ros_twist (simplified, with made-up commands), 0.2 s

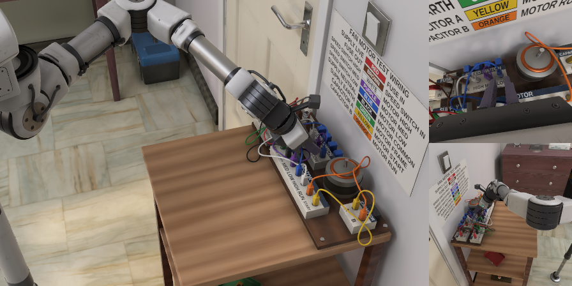R 813 -271 902, 61 -19 -76, -30 -95 0, 17. Base. Camera 80 -944 1802, 41 61 -68, 83 -56 -1

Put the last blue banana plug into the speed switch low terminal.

twist: {linear: {x: -0.135, y: 0.057, z: 0.164}, angular: {x: 0.19, y: 0.57, z: 0.00}}
gripper: {position: 0.017}
cmd_vel: {linear: {x: 0.000, y: 0.000}, angular: {z: 0.00}}
